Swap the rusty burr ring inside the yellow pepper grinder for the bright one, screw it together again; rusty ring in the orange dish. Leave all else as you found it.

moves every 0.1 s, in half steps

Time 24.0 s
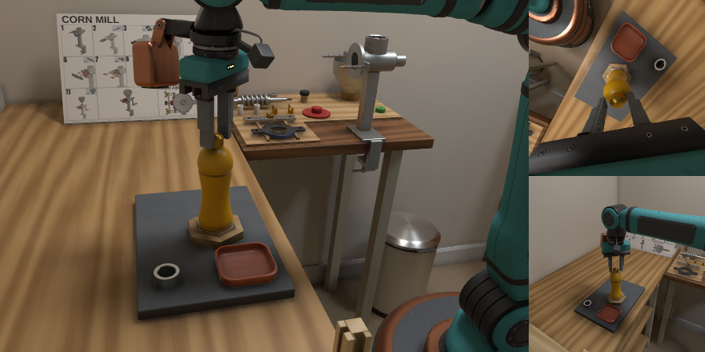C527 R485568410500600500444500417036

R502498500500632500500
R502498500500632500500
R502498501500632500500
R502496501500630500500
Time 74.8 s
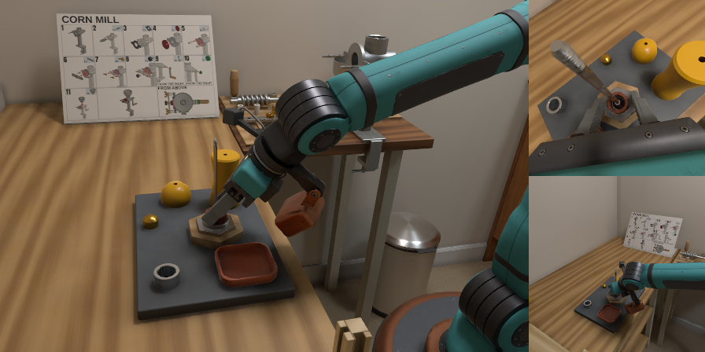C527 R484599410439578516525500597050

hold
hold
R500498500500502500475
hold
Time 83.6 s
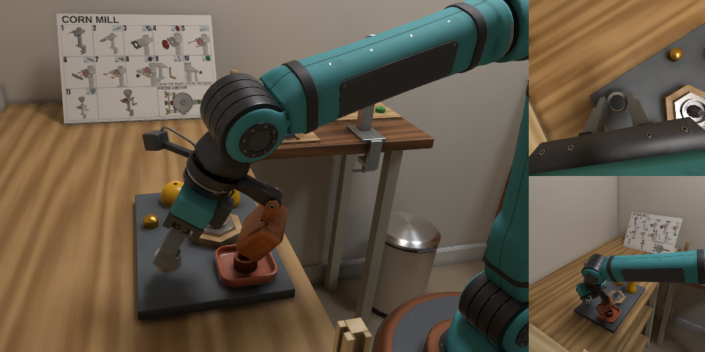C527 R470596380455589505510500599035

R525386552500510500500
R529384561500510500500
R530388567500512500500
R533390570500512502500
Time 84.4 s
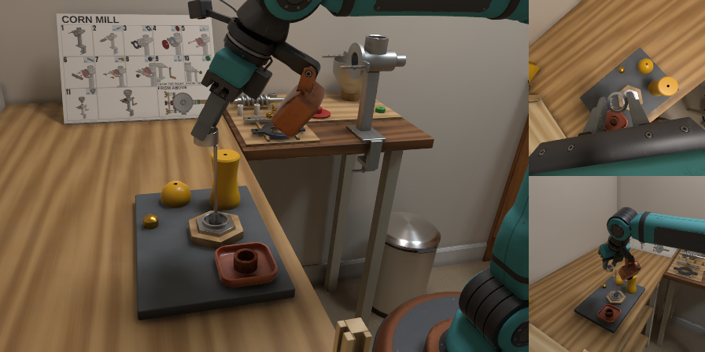C527 R482560405456589510523501597035

R525506552
R515554527
R504592507
R502604501
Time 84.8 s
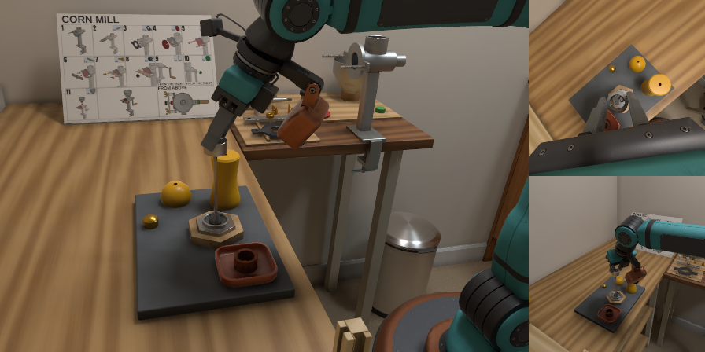C527 R483570410456589511525500597035

R502608500
R504604499
R502590500
R502572500
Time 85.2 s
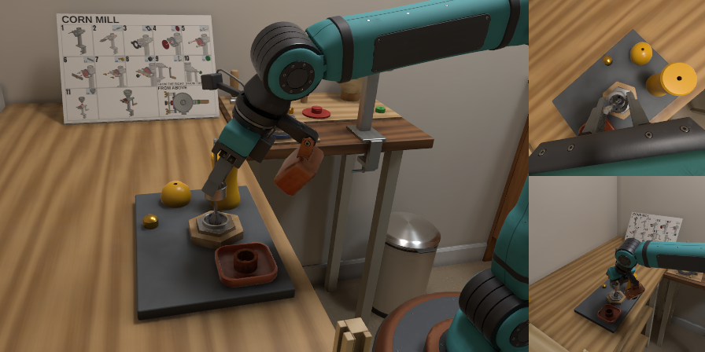C527 R484589410456589511525500597035

R502548501
R504530501
R502512501
R502504500
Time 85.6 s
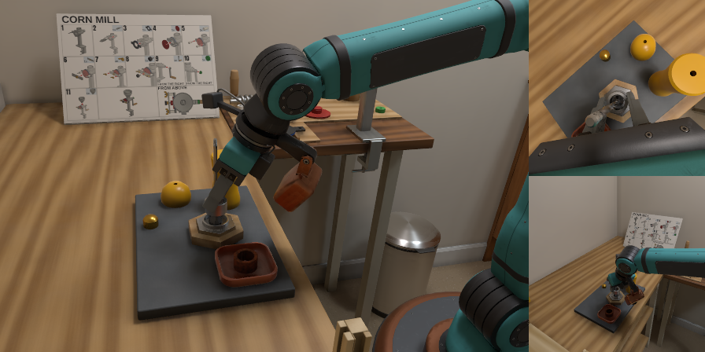C527 R484594410456589511525500597035

hold
hold
hold
hold
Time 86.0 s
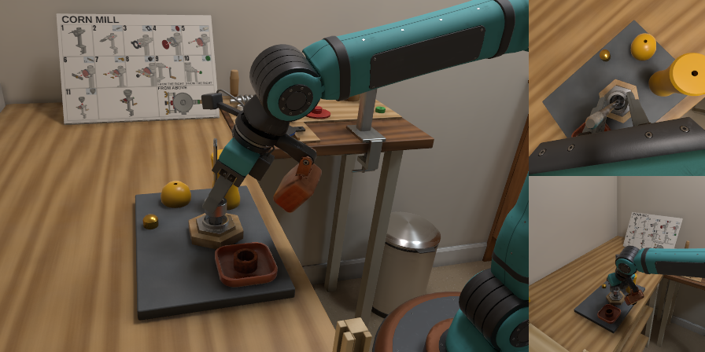C527 R484595410456589511525500597035

hold
hold
hold
R502506501
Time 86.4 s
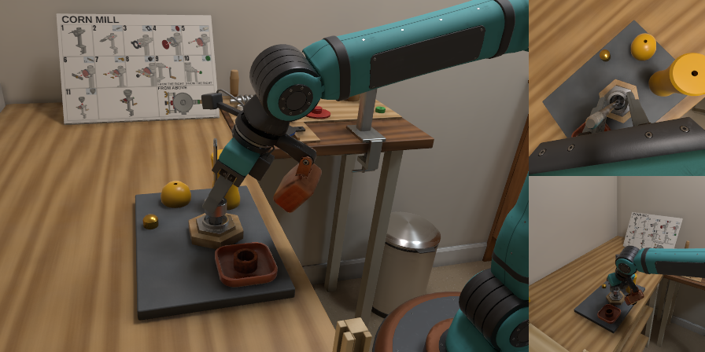C527 R484595410456589511525500597035

R502516500
R502520500
R502520500
R502514501
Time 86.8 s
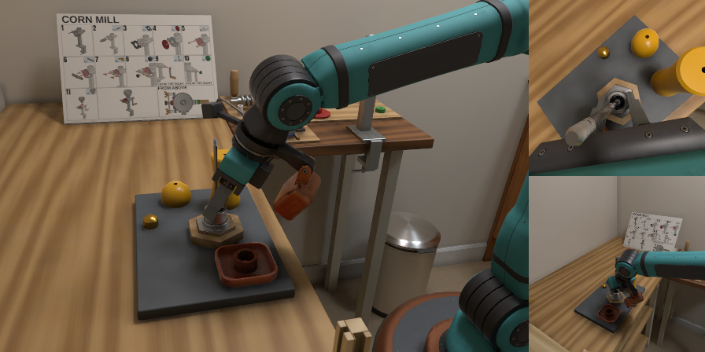C527 R484599410456589511525500597035

R502512501
hold
R502502500
hold
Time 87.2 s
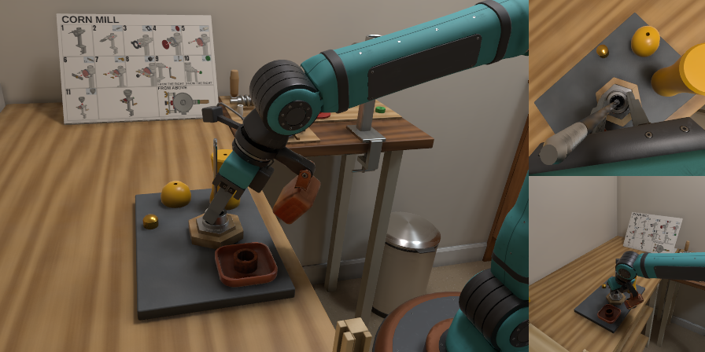C527 R484600410456589511525500597035

hold
R502500500500500500510
hold
hold
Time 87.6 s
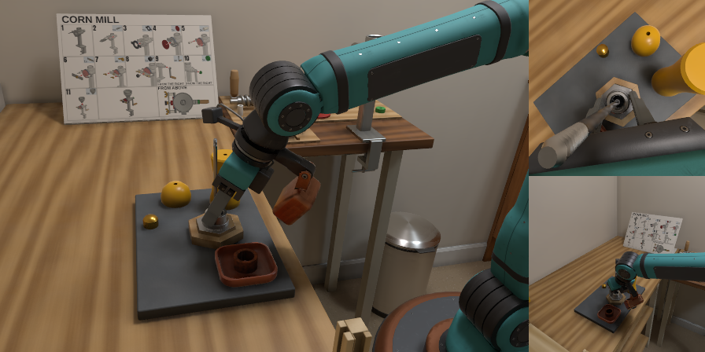C527 R484600410456589511525500597045

hold
R502496501
hold
hold
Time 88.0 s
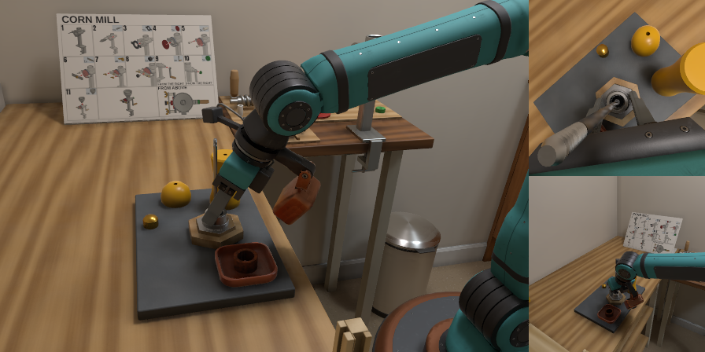C527 R484600410456589511525500597045

hold
R512478497
R524456498500502498500
R547432509492506494500
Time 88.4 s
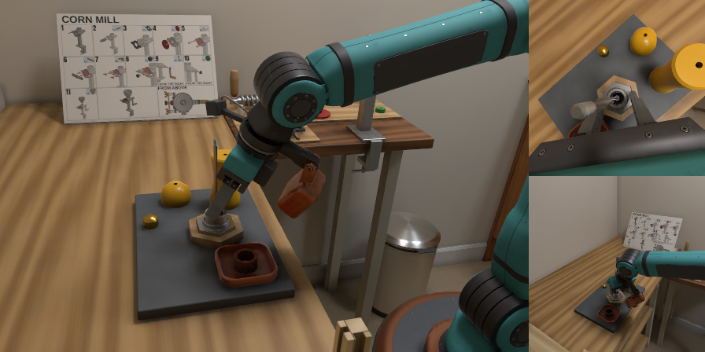C527 R486596410457589511526500597045

R562422528484510485500
R565424559478520474500
R554436582473528463529
R514452593477534456500
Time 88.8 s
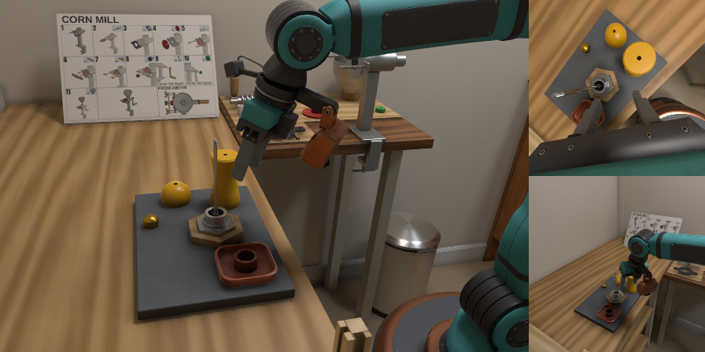C527 R496584418470595504536507593055

R477462592483536453500
R452474577490530459500
R452482559497524470500
R468488536500516482500
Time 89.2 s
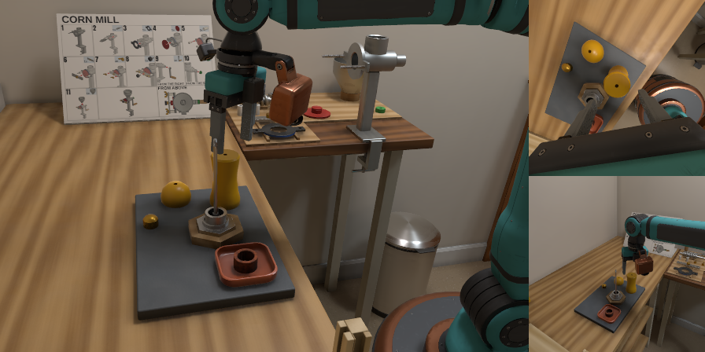C527 R489578433496600499556503583074

R480492521502510489500
R490496511
hold
hold
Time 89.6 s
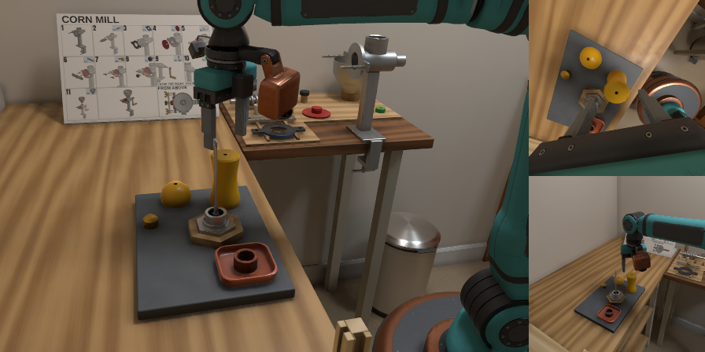C527 R487578435500600500558500581074

hold
hold
hold
hold
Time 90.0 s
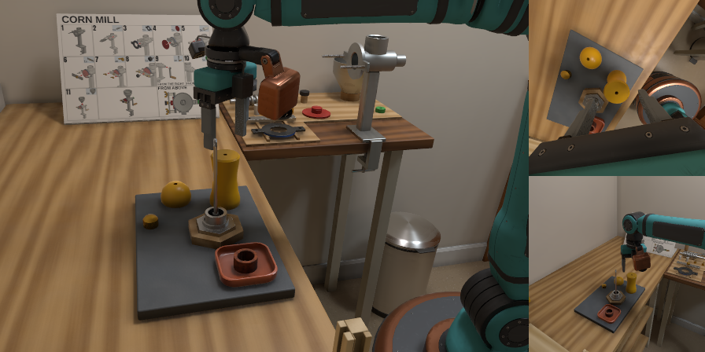C527 R487578435500600500558500581074

R502516500
R502536500
R502548500
R502546500
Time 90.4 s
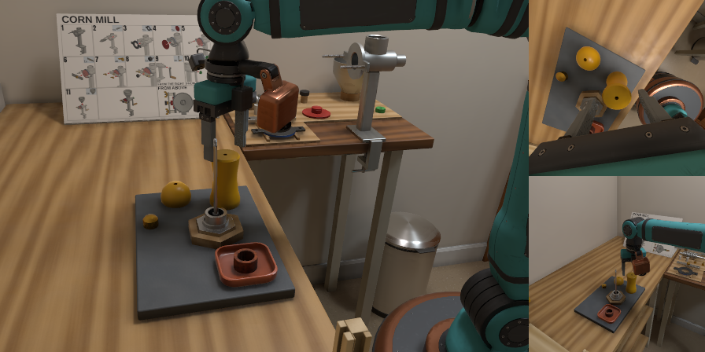C527 R487584435500600500558500581074

R502536500
R502524500
R502512500
hold
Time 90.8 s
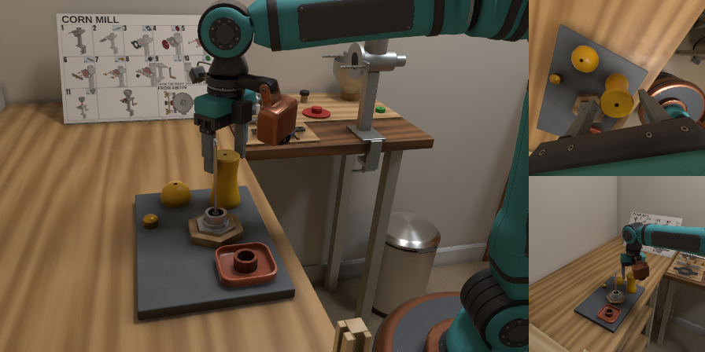C527 R487589435500600500558500581074

hold
R502498500500500500467
hold
hold
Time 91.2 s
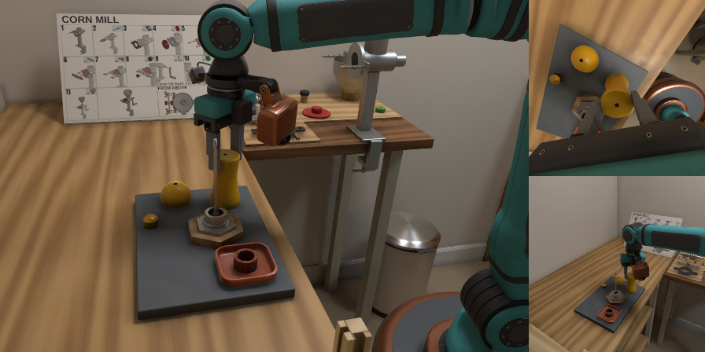C527 R487589435500600500558500581050

hold
hold
hold
R502472500
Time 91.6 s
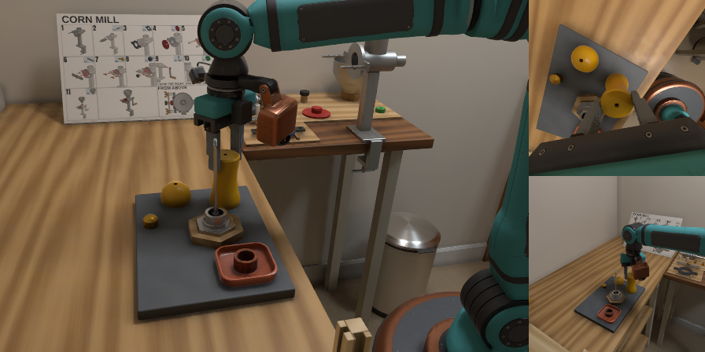C527 R487589435500600500558500581050

R501444498
R501404494500500500500
R501378487
R502362481
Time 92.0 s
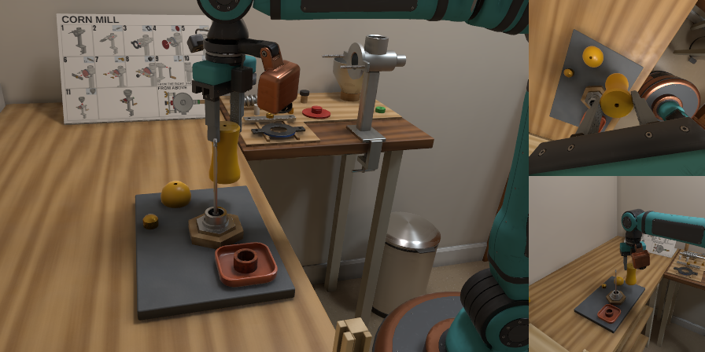C527 R487572434500600500558500581050

R501358477
R499358471
R498364464
R497392437
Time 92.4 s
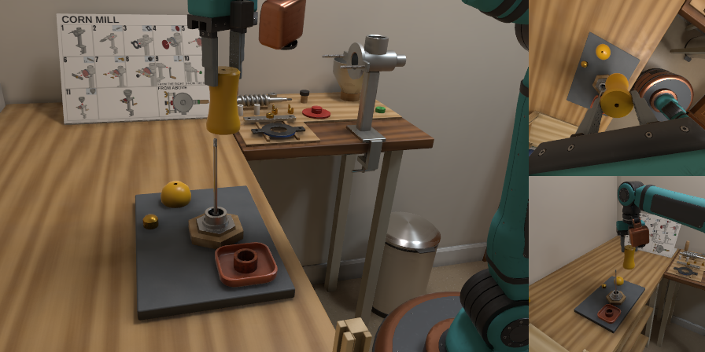C527 R486547428500600500558500581050

R496426413
R496468404
R495498417
R497512445
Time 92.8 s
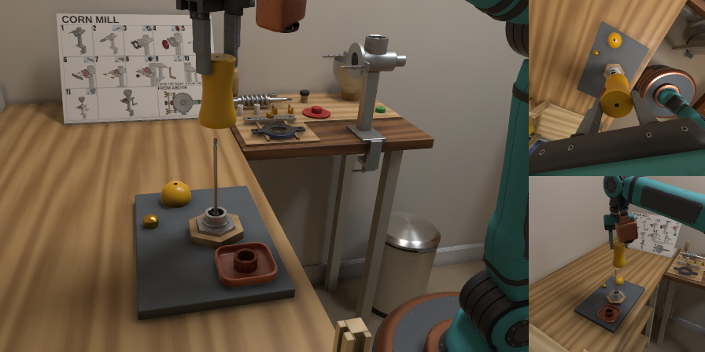C527 R485541414500600500558500581050

R500514467
hold
R503502493
R502498500
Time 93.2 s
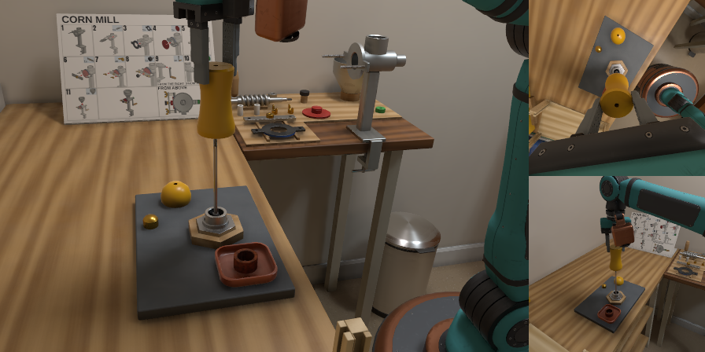C527 R485543409500600500558500581050

hold
hold
hold
hold
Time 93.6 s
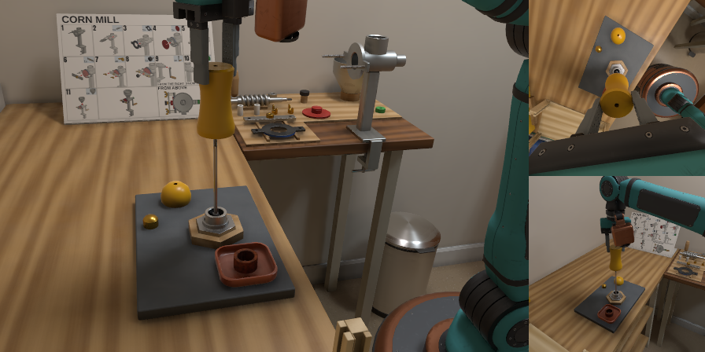C527 R485543409500600500558500581050

R502516500
R502540500
R502568501
R502584501
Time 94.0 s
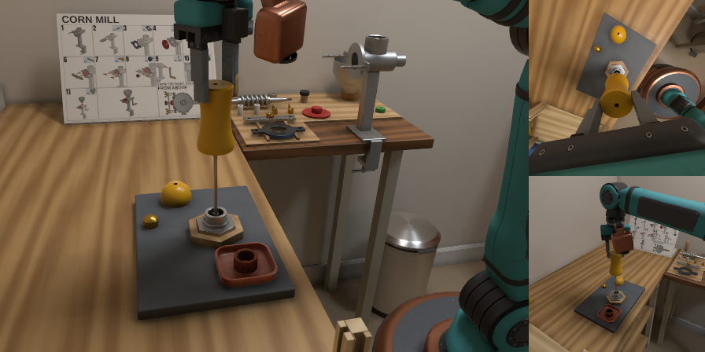C527 R485552409500600500558500581050

R502590501
R502584500
R502566500
R502548500
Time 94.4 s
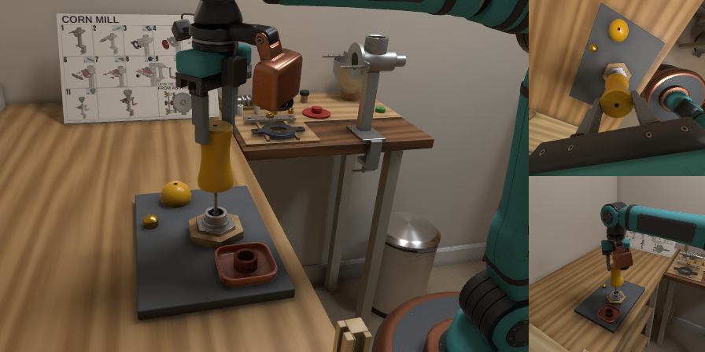C527 R485567409500600500558500581050

R502536501
R502534501
R502544501
R502552500
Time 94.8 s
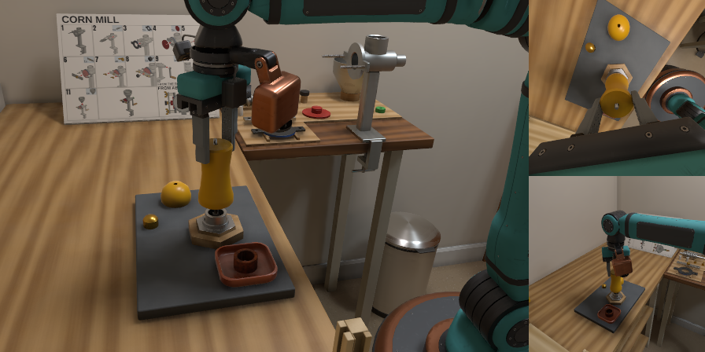C527 R485575410500600500558500581050

R502548500
R502536500
R504524501
R502518501
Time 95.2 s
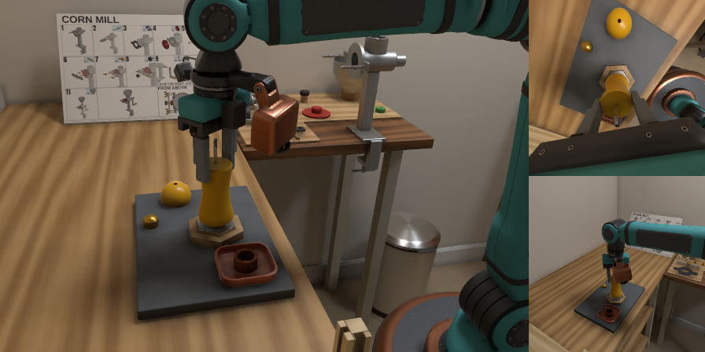C527 R485582409500600500558500581050

R502510501
hold
hold
R502500500500530500500
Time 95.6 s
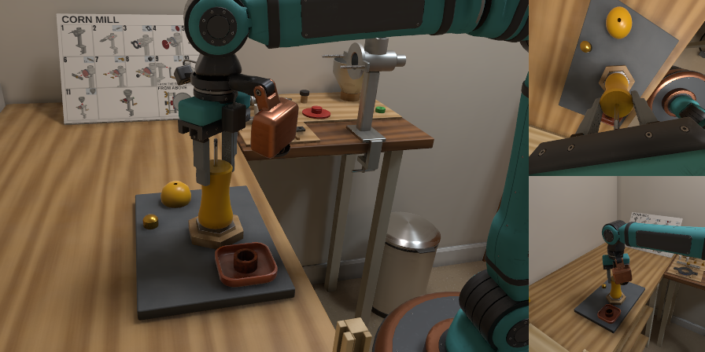C527 R485583410500600500558500581050

R502502500500564500500
R502502500500600500500
R502502500500618500500
R502502500500628500500
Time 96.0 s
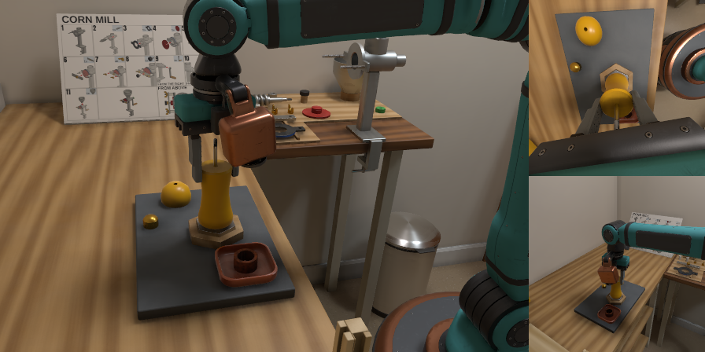C527 R485583409500600500595500533050

R504502501500632500500
R504502501500634500500
R504502501500634500500
R504502499500634500500
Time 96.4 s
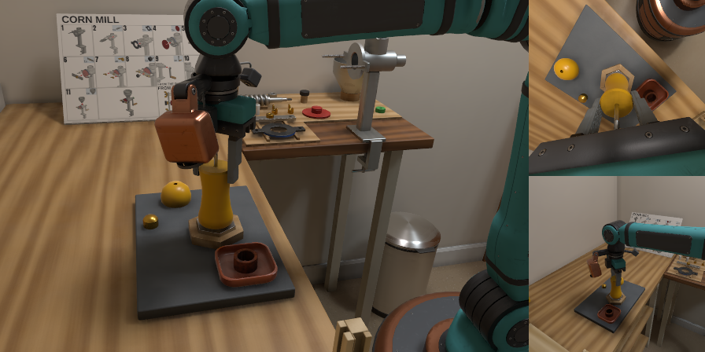C527 R485583410500600500592500462050

R504502499500632500500
R504502499500632500500
R504502499500632498500
R504502499500634498500
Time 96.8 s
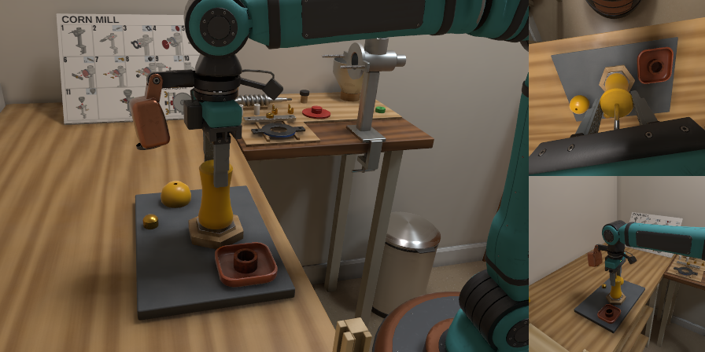C527 R485583410500600500524500403050

R504502499500634498500
R504502499500634500500
R504502499500634500500
R504502499500634500500
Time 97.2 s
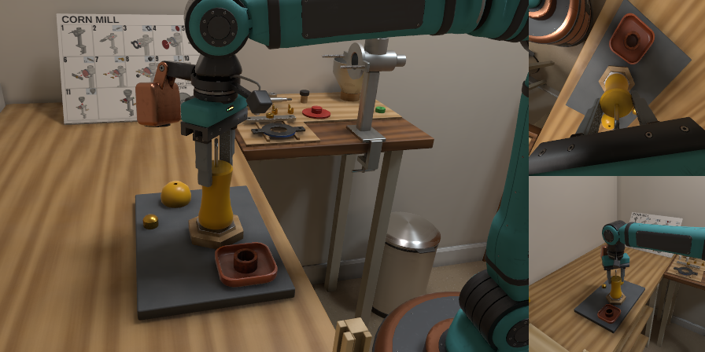C527 R485583410499600500444500417050

R502502500500632500500
R502502500500632498500
R502502500500632498500
R504502499500634498500
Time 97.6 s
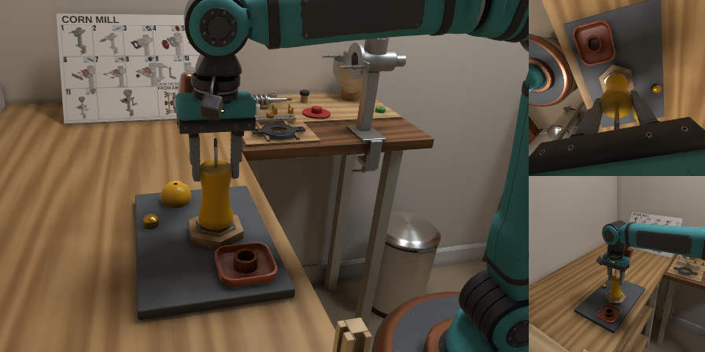C527 R485583410499600500401499485050

R504502499500632498500
R504502499500618498500
R504502499500598498516
R504502499500562498500
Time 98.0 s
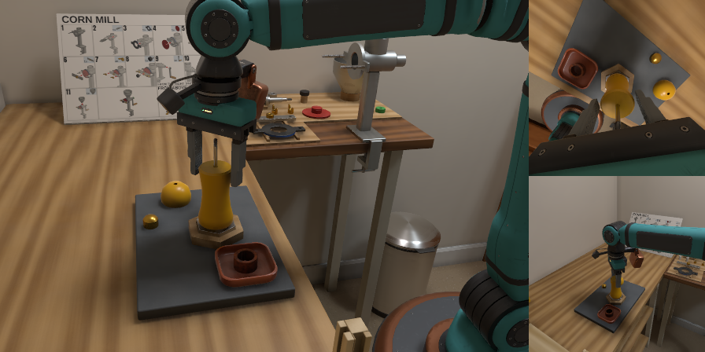C527 R485583409499600500415499552066

R502498500500530498500
hold
R500496500500496500500
R502498500500468500500
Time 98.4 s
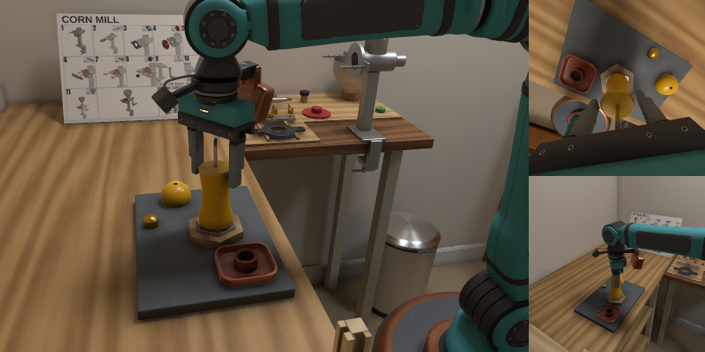C527 R485583409500600500417500556066

R502498501500436500500
R502498501500404500500
R502498501500384500500
R502498500500372500500
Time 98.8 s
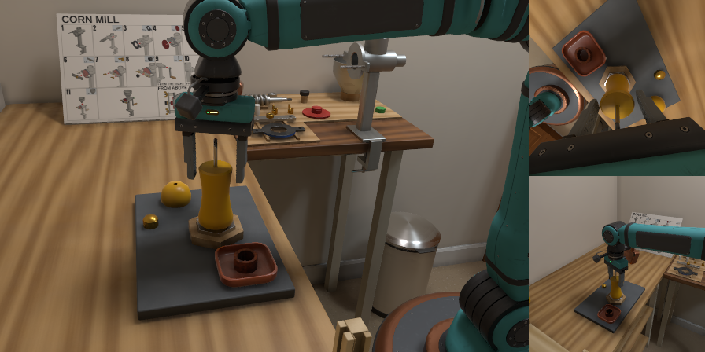C527 R485583410500600500400500510066

R502498500500368500500
R502498500500368502500
R502498501500368502500
R502496501500368500500
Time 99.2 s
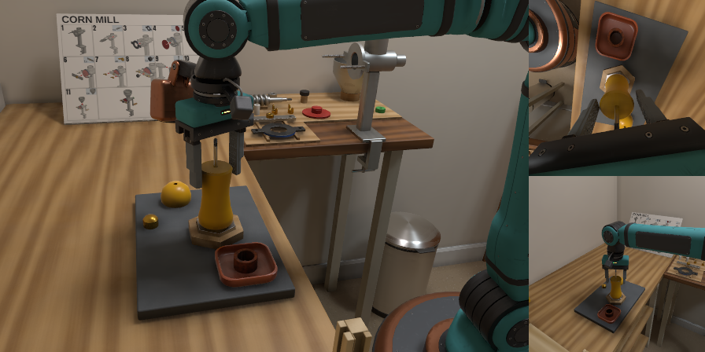C527 R485583409500600500433500426066

R502496501500368500500
R502498500500368500500
R502498500498368500500
R502498500498370500500
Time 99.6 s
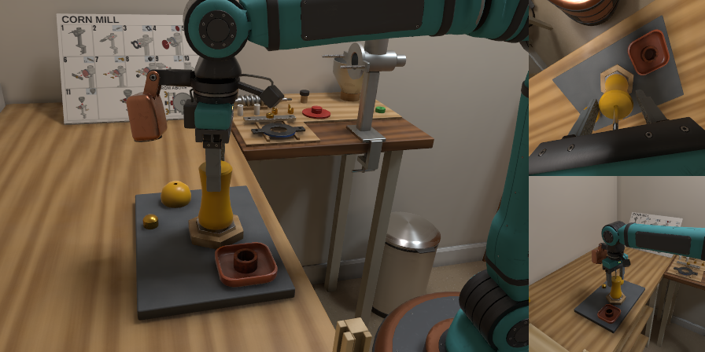C527 R485583409500600500510500401066

R502498501500370500500
R502498501500368500500
R502498501500368500500
R502498500500368500500
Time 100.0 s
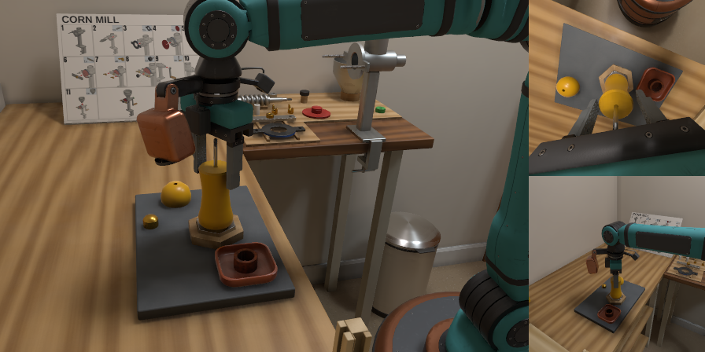C527 R485583409500600500574500432066

R502498500500368500500
R502496500500368500500
R502496501500368498500
R502498501500370498500
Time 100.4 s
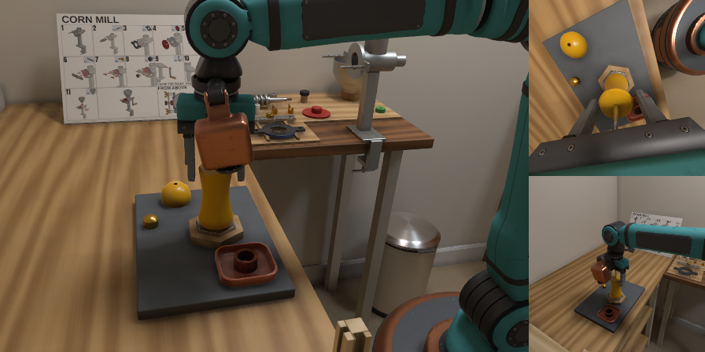C527 R485583409500600500598500519066

R500498502500372500500
R500498500500384500500
R502496500500402500500
R502498500500438500500
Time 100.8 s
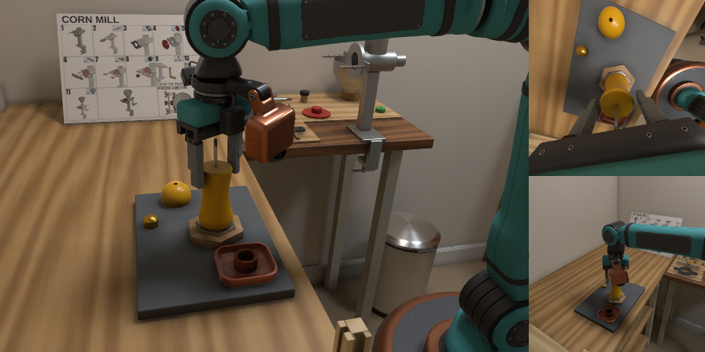C527 R485583409500600500563500578066

hold
hold
R502498501500500500475
hold
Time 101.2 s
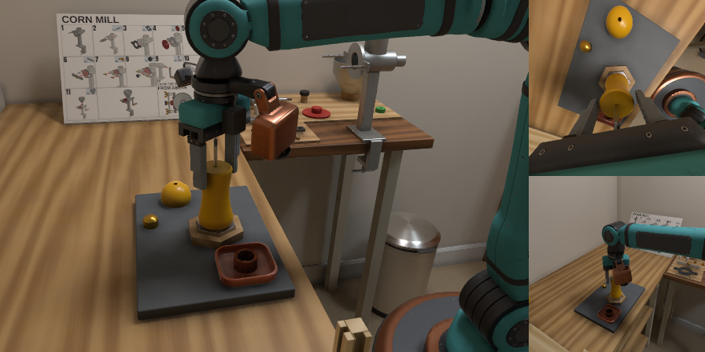C527 R485583409500600500558500582053

hold
hold
hold
hold
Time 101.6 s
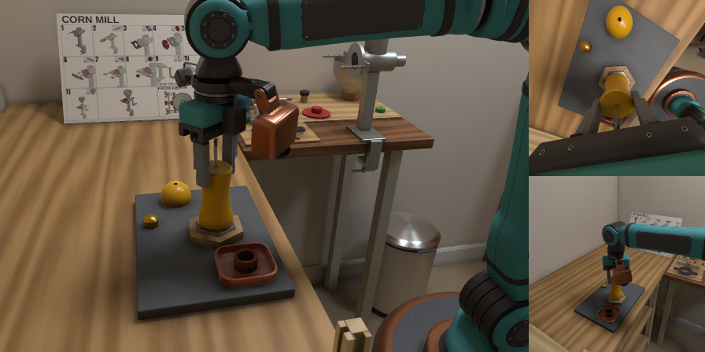C527 R485583410500600500558500582051

R502498500500532500500
R502498500500564500500
R502498500500600500500
R502498500500618500500
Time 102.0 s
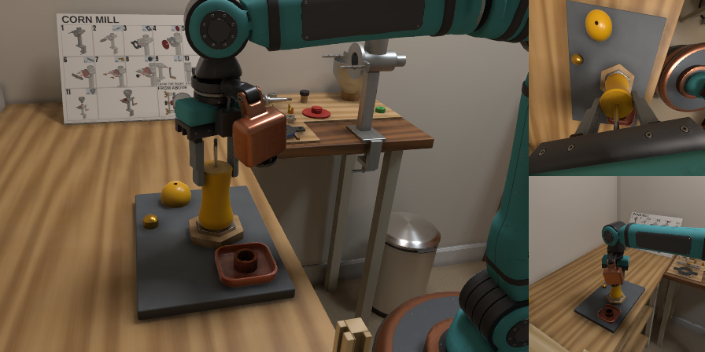C527 R485583409500600500587500550051

R502498501500628500500
R502498501500630500500
R502498501500630500500
R504498501500632500500
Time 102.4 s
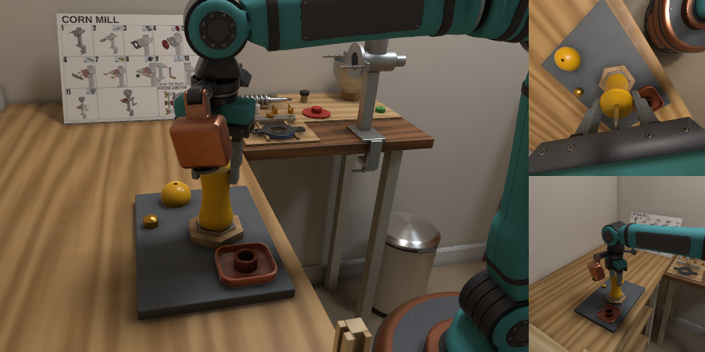C527 R485584409500600500596500471051

R504498501500632500500
R504498499500632500500
R504498499498632500500
R504498499498632500500
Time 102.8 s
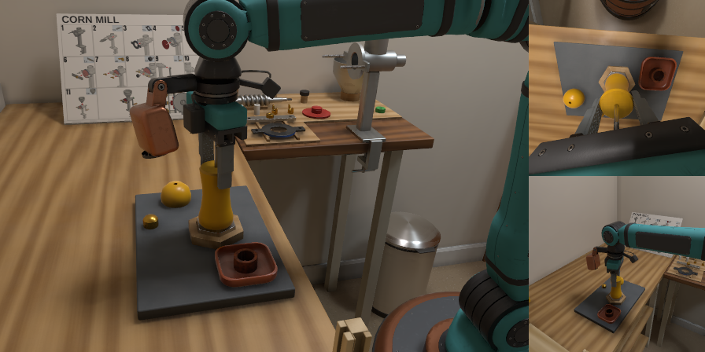C527 R485584410500600501552501415051

R504498499498632500500
R502498500500632500500
R502498500500632500500
R502498500500632500500
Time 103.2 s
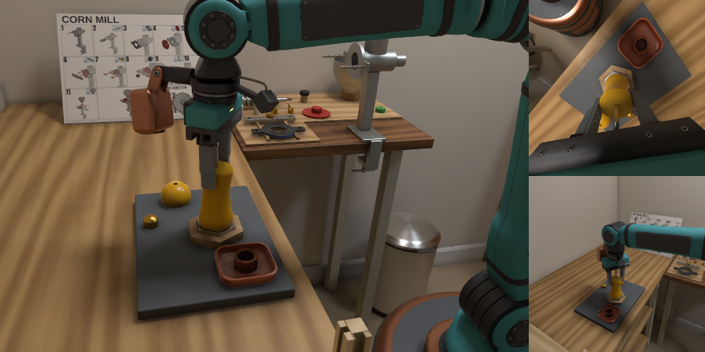C527 R485584410500600500462500408051

R502498500500632500500
R502498500500632500500
R502498500500630500500
R502498500500630500500
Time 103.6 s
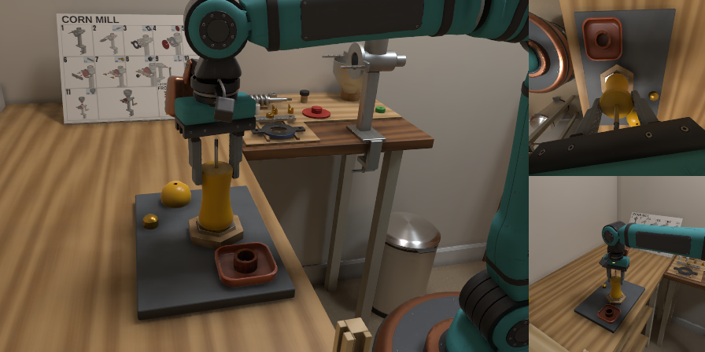C527 R485584410500600500406500465051

R502498500500632500500
R502498500500630500500
R502498500500616500500
R502498500500596500515
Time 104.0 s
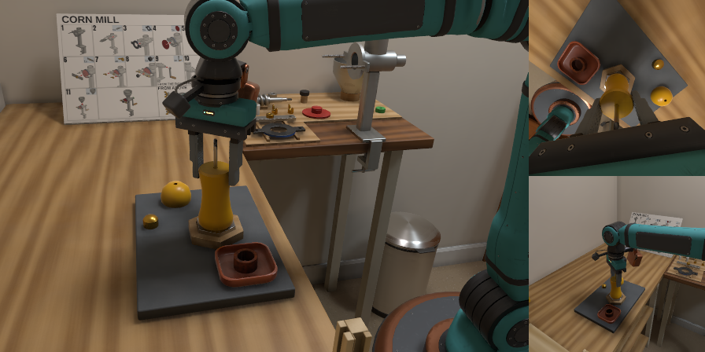C527 R485584409499600500409499541053

R502498500500562498500
hold
R502498501
R502498501500494500500
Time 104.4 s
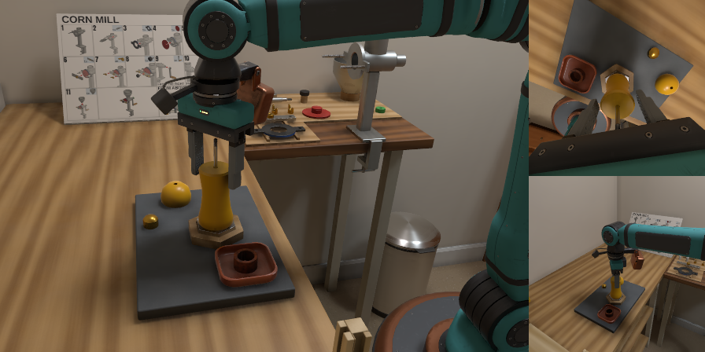C527 R485584409500600500419500558066

R502498501500468500500
R502498500500436500500
R502498500500404500500
R502498500500384500500
